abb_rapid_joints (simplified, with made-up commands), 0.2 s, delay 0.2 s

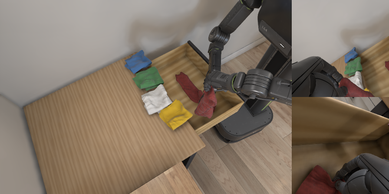R joints 25 11 -60 85 20 -65 16, 419 39 697, -16 -15 -98, 73 65 -22, 0, tips 14 44 100, 20 49 106, 4 48 105, -10 43 102, -23 44 92. L joints 112 51 -101 97 124 -53 -29, 532 131 1134, 5 -13 -99, -37 92 -14, 0, tips 14 -38 102, 17 -51 105, 3 -47 105, -10 -45 102, -23 -46 92. Torso joints 734. Base. Camera 873 429 1802, -11 -48 -87, -92 38 -9
T_ROB_R: MoveAbsJ [24.8,10.8,-60.2,85.0,19.8,-65.5,16.4], v10, fine, tool0;
T_ROB_R: g_MoveTo 0.0;
T_ROB_R: Set_thumb [13.5,44.0,100.1];
T_ROB_R: Set_index [20.1,49.3,105.6];
T_ROB_R: Set_middle [3.7,47.7,104.5];
T_ROB_R: Set_ring [-10.3,42.5,102.4];
T_ROB_R: Set_little [-22.7,44.3,91.8];
T_ROB_L: MoveAbsJ [111.7,51.2,-101.2,97.0,124.3,-53.4,-29.2], v10, fine, tool0;
T_ROB_L: g_MoveTo 0.0;
T_ROB_L: Set_thumb [14.2,-38.5,101.9];
T_ROB_L: Set_index [17.3,-51.5,105.4];
T_ROB_L: Set_middle [2.7,-47.5,104.5];
T_ROB_L: Set_ring [-10.4,-44.6,102.3];
T_ROB_L: Set_little [-23.5,-45.9,92.0];
Set_torso [734.0];
Set_base [0.0,0.0,0.0];

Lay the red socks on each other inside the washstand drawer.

T_ROB_R: MoveAbsJ [24.9,9.5,-59.6,80.8,17.8,-58.9,17.0], v100, fine, tool0;
T_ROB_R: Set_thumb [17.4,66.4,84.8];
T_ROB_R: Set_index [16.2,28.9,96.2];
T_ROB_R: Set_middle [4.3,38.7,100.3];
T_ROB_R: Set_ring [-10.3,43.3,102.4];
T_ROB_R: Set_little [-22.6,44.3,91.8];
T_ROB_L: Set_thumb [14.9,-51.4,95.8];
T_ROB_L: Set_index [16.7,-40.2,101.1];
T_ROB_L: Set_middle [3.3,-43.8,102.6];
T_ROB_L: Set_ring [-10.4,-44.5,102.3];
T_ROB_L: Set_little [-23.4,-45.8,92.0];
